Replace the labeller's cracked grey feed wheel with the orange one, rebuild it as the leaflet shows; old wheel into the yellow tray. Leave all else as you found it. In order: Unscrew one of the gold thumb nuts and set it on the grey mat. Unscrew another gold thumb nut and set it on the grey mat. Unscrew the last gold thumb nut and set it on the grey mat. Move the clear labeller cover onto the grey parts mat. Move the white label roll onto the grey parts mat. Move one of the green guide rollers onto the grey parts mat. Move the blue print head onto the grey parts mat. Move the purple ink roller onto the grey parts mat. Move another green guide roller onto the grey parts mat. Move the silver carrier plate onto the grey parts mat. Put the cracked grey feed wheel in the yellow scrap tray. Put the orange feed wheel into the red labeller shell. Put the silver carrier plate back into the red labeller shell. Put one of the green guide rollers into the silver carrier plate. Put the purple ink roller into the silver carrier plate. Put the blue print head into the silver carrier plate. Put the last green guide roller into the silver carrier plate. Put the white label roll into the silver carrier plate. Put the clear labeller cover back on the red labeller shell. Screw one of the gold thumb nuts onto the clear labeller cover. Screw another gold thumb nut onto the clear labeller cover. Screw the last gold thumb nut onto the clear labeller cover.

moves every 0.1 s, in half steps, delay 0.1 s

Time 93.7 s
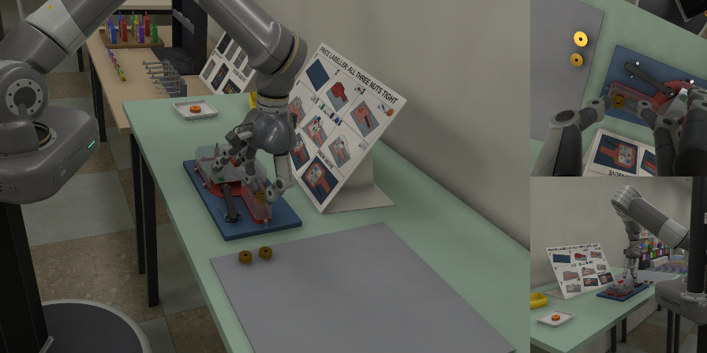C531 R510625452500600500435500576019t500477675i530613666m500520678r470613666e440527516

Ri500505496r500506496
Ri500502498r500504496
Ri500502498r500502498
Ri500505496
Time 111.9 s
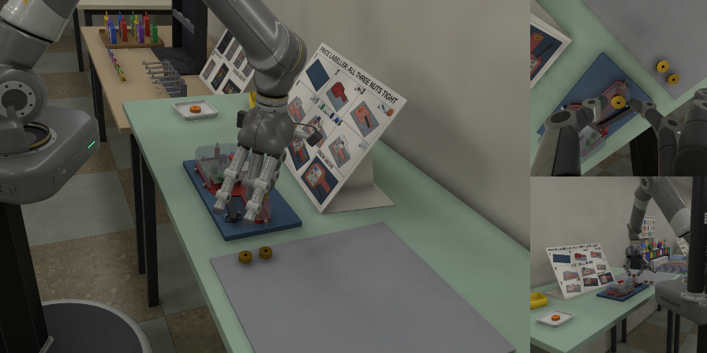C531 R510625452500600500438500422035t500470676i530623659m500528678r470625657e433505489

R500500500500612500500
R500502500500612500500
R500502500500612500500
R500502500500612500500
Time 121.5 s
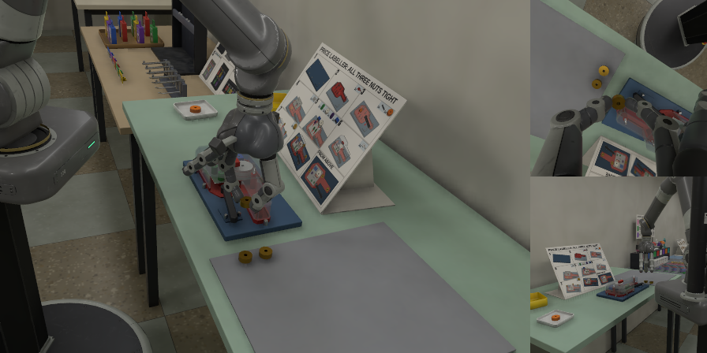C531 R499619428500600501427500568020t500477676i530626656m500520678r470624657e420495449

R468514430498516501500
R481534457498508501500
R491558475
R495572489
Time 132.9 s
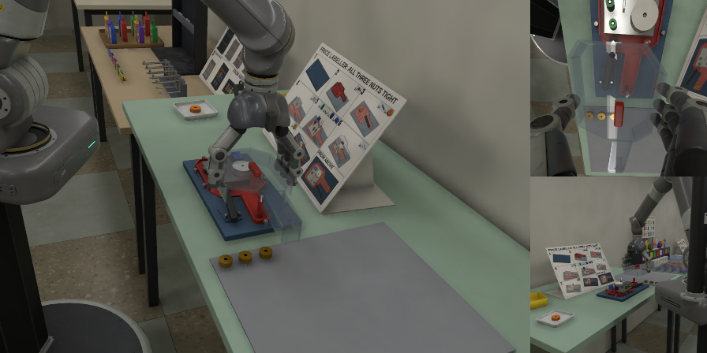C531 R506616444500600500592500539128t500421676i530572678m500572678r470572678e424496457

R535500379
R534500380499498498500
R535500382
R533498383
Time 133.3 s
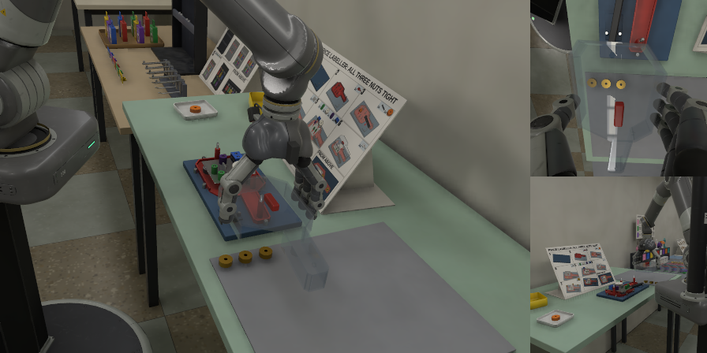C531 R513616417499600500592501540128t500421676i530572678m500572678r470572678e434502448

R533500385
R527506403
R522518428
R513540458
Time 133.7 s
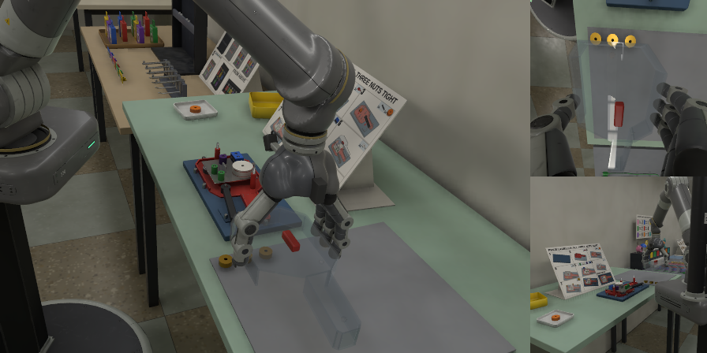C531 R520617393499600500592501540128t500421676i530572678m500572678r470572678e443509438

R506560480e528524489
R501574494e527524494
R500576500e523524492
R500560500e517518493
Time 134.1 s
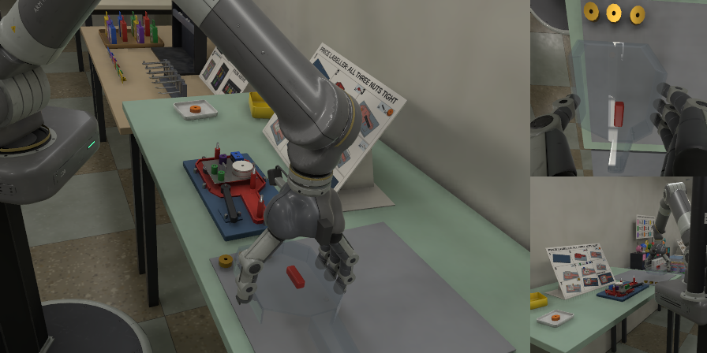C531 R521631389499600500592501540128t500421676i530572678m500572678r470572678e449515435

R498538501
R499516503
hold
hold
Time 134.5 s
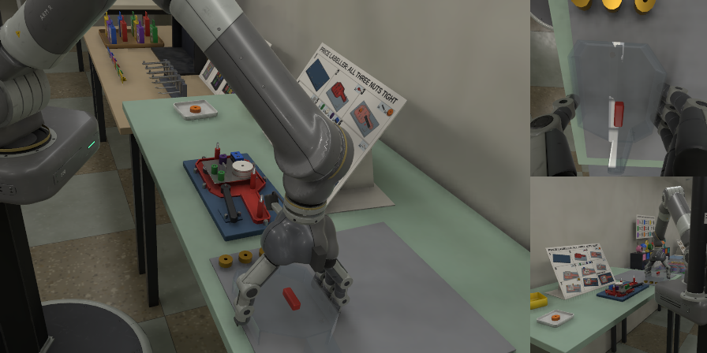C531 R521638389500600500592500540128t500421676i530572678m500572678r470572678e451517434

R500502500t500518503i500494501m500489501r500494501
Rt500514504i500499501m500493502r500498501
Rt500500503i500514498m500501503r500514498
Rt500490500i500529494m500508502r500539489
R501502502t500486499i500538487m500512501r500543484
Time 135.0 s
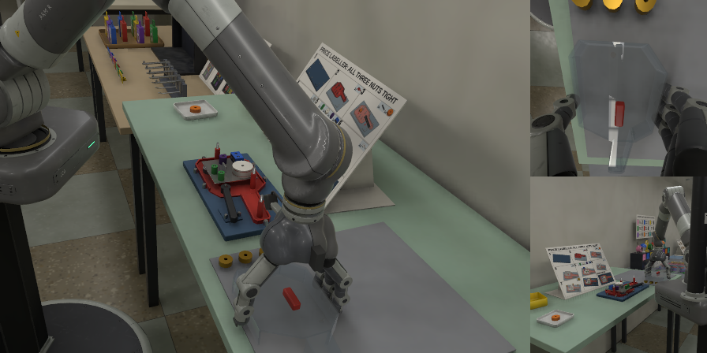C531 R521638389500600500592500540134t500418677i530584677m500575680r470586677e451517434

Rt500491499i500537482m500511499
Ri500525484m500511498r500516489
Rt500498500i500515489r500510493
Rr500507494
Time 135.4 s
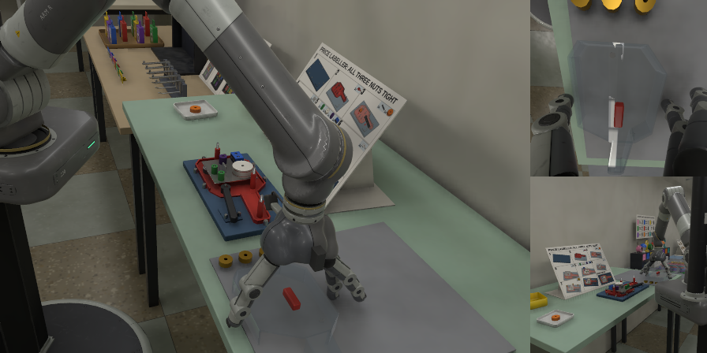C531 R521638389500600500592500540152t500409676i530621659m500589678r470620661e451517434

R500496500t500503500m500496500r500505496
R500480500t500512500m500488500
R500458500
R500438500t500509499m500490499
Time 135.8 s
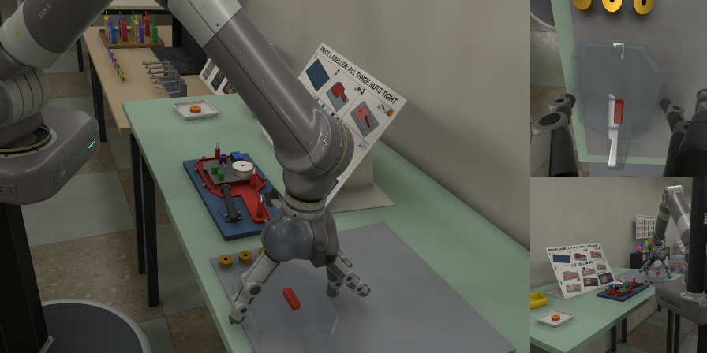C531 R521634389500600500592500540139t500417677i530624657m500580679r470622660e449515435

R499428503t500507499m500490500
R497434517t500507499m500489500
R491448534501498502500t500507500m500488500
R487472556501492502500t500507500m500489500
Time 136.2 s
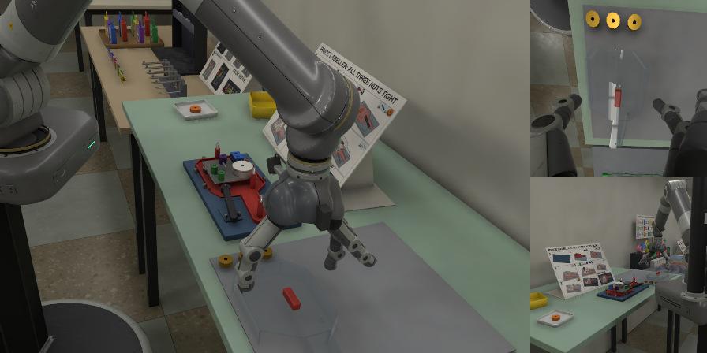C531 R520620393500600500591500541119t500425676i530624657m500568678r470622660e443509439

R483490576500490500500t500507500m500489500
R477498596500486500500t500508500m500488500
R474498613501480502500t500508500m500488500
R473500616501476502500t500509500m500488500
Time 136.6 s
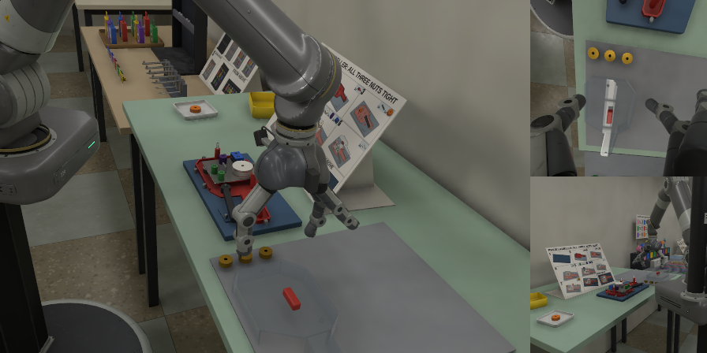C531 R516618414500600500586500551098t500433676i530624657m500554678r470622660e435502447

R473500616500474500500t500509500m500488500
R471500617501472502500t500509500m500488500
R472498618501470502500t500509500m500495500
R473500616501470502500t500510500m500495500
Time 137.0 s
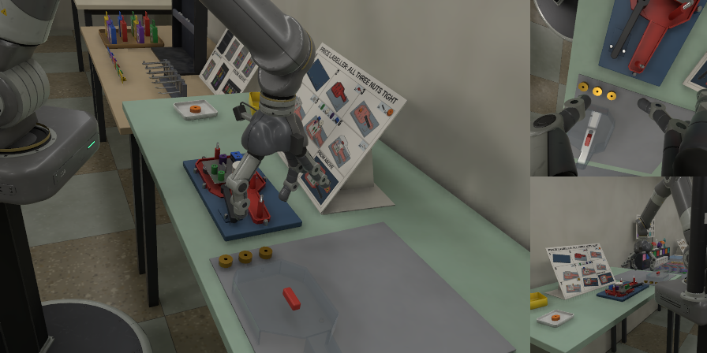C531 R510618440500600500573500568076t500442676i530624657m500541678r470622660e427497455

R473500616501470502500t500510500
R473500616500472500500t500511500
R473500616500476500500t500511500
R474500613503480501500t500502499m500494499r500502498
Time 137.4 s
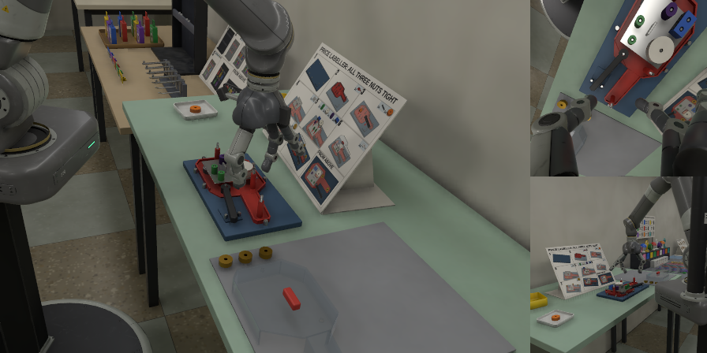C531 R504618466500600499557500582062t500453676i530624657m500539678r470622659e421495461

R476502606503484501500t500507498i500495504m500485497r500499500
R480508587501490502500t500502499i500501500m500498499r500503497
R483518566501494502500t500510499i500497503m500492498r500502498
R491530537t500502501i500503498m500508502r500505496
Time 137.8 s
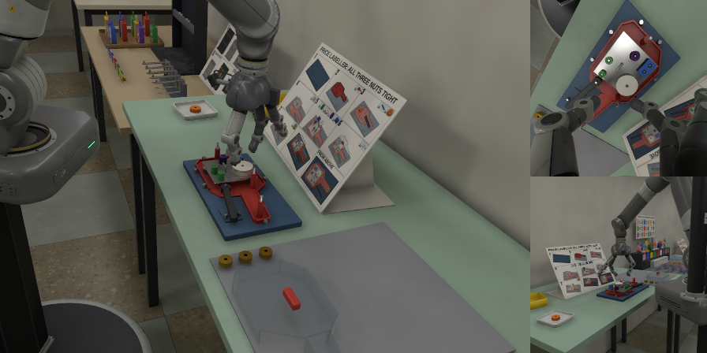C531 R499620486500600500549501587050t500458675i530623658m500532677r470619662e421495465

R497536517r500505496
R499524506
Rt500499500m500504500
Rr500502498
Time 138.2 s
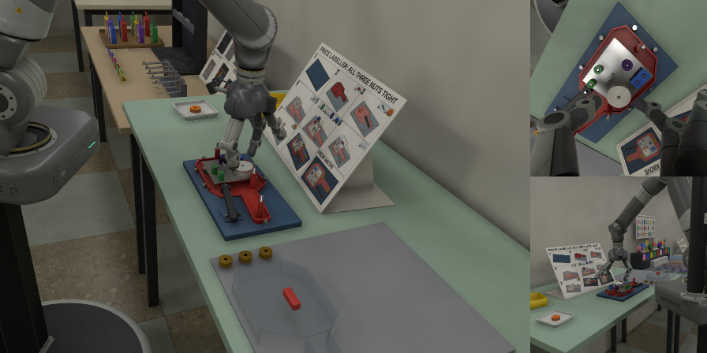C531 R499625488499600500549500587055t500460676i530625657m500537678r470624658e424496466

R500500500
R500504500
R500516500
R500528500
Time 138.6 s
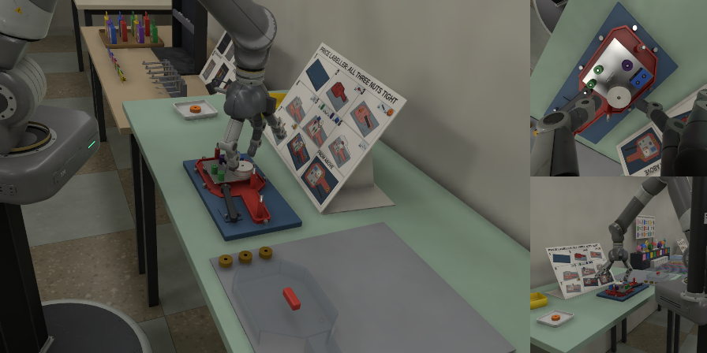C531 R499627488500600500549500587056t500459676i530625657m500538678r470625657e425496466

R500530500499500498500
R500524500
R498512501
R500504500
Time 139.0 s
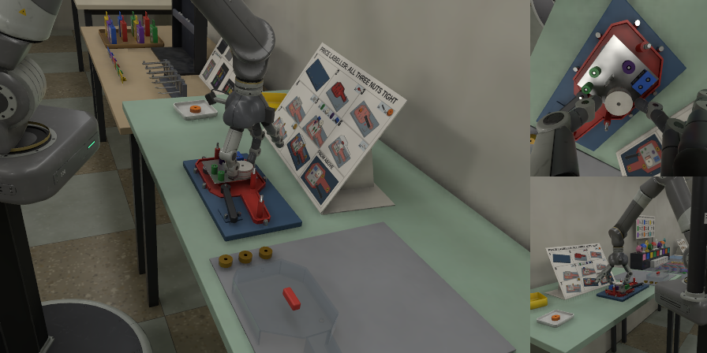C531 R499632488500600500549500587056t500459676i530625657m500538678r470625657e428498467

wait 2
Rt500504500m500496500
Rt500505500m500495500
hold
Rt500505500m500495500
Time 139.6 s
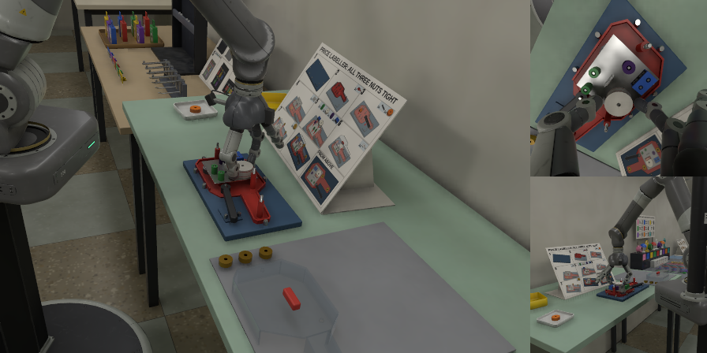C531 R499632488500600500549500587050t500462676i530625657m500535678r470625657e428498467

Rt500505500m500495500
Rt500503499i500499501m500496499r500499501
Rt500506499i500496503m500491498r500494505
Rt500509498i500492507m500485496r500493506
R500498500t500509498i500492507r500493506
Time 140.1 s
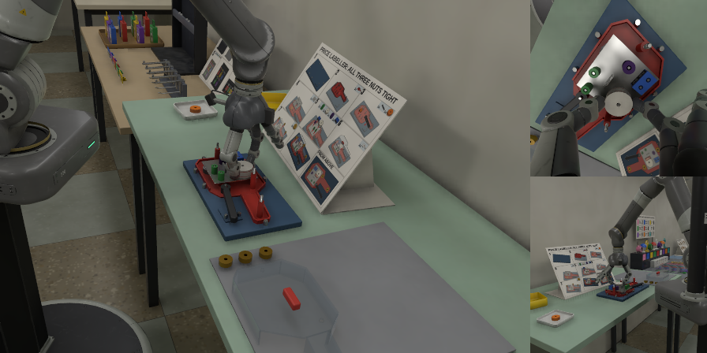C531 R499632488500600500549500587042t500466676i530622659m500531678r470622659e428498467

R500490500t500510497i500492506m500485496r500492506
R500482500i500492506r500492506
R500480500i500492505r500492506
R500476500t500510498i500492505r500492505
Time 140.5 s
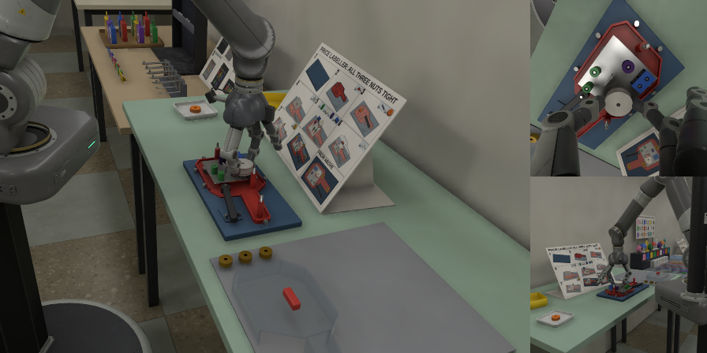C531 R499630488500600500549500587040t500467675i530613667m500530678r470613666e426497467

R501462497i500492505r500492505
R503452491500504500500i500492505r500493504
R511460473501516502500i500492504r500493504
R523474454501532502500
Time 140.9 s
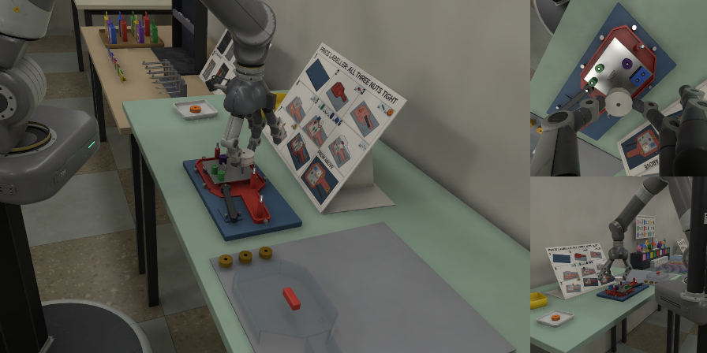C531 R499621487501600500552500586040t500467676i530603673m500530678r470604672e421495465

R533490433500550500500r500495503
R538496415500560500500i500496502r500496502
R544500402500554500500
R550500393500540500500
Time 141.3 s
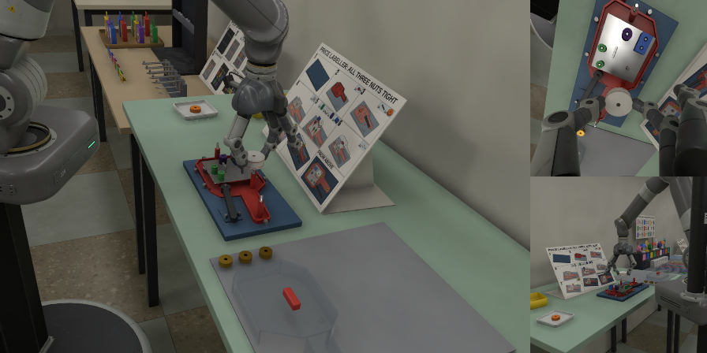C531 R507619471500600500580500560040t500467676i530598675m500530678r470599675e425496462

R549500389498522501500e541518483
R552500389500508500500i500498500r500499500
R557500398
R567500408
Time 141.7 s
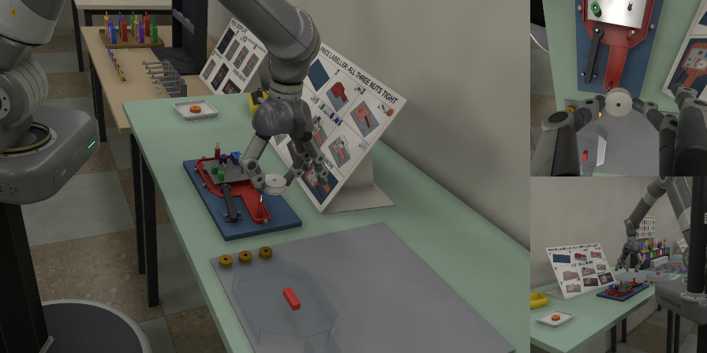C531 R518619446500600501588500547040t500467676i530594676m500530678r470597676e435501456

R584500438r500498501
R599502469
R606502505
R603500530
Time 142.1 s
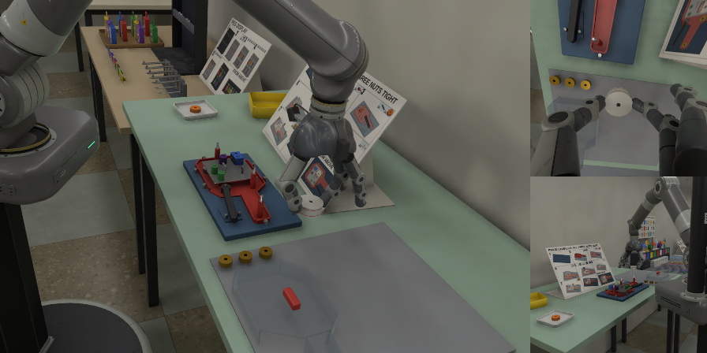C531 R538619434499600501588500547040t500467676i530594676m500530678r470595676e451513453

R588504540
R570514533
R546536523
R523558514
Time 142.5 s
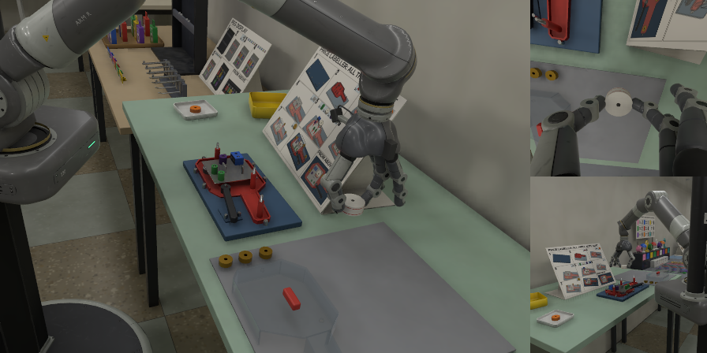C531 R556621441499600501588501547040t500467676i530594676m500530678r470595677e463526454

R509572506
R502572503
R500556500499500498500
R498538501
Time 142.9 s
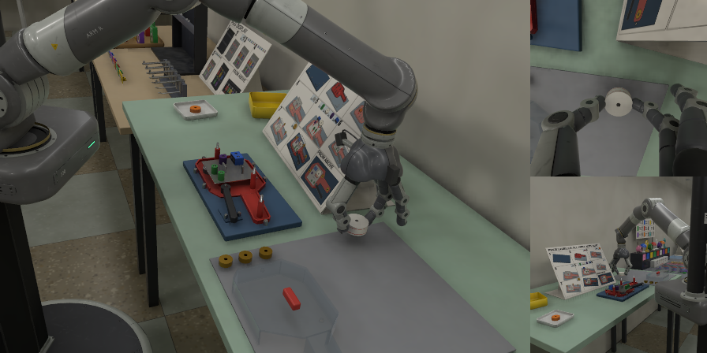C531 R558637442499600500588500547040t500467676i530594676m500530678r470595677e468532454

R498516501
R500504500
R500500500
hold
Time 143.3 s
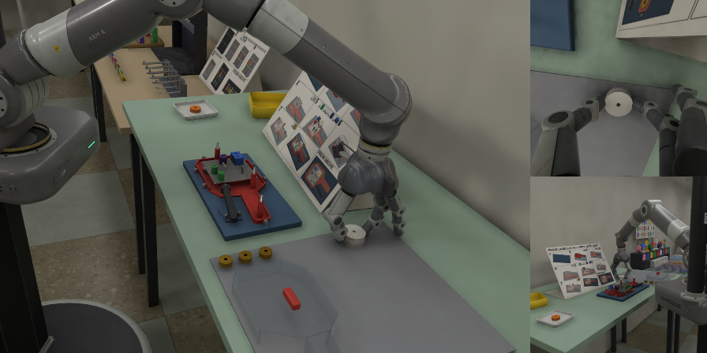C531 R558640442500600500588500547040t500467676i530594676m500530678r470595677e468532454

Rt500507498m500489497
Rt500502499m500496499
R500500500t500499500m500501500
Rt500498500m500502500
Rt500497500m500503500
Rt500496500m500504500
Rt500494500i500514493m500505500r500515492
Rt500496500i500517491r500520488
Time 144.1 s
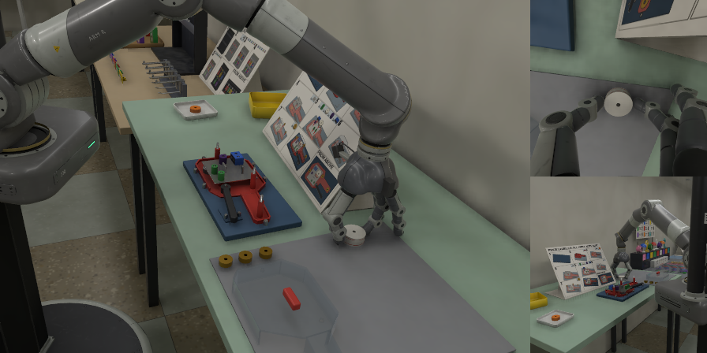C531 R558640443500600500588500547050t500462676i530596675m500535678r470597676e468532454

Ri500521488r500521487
Ri500515490r500516489
R500498500i500512491m500501500r500512491
R500486500i500510493r500508494
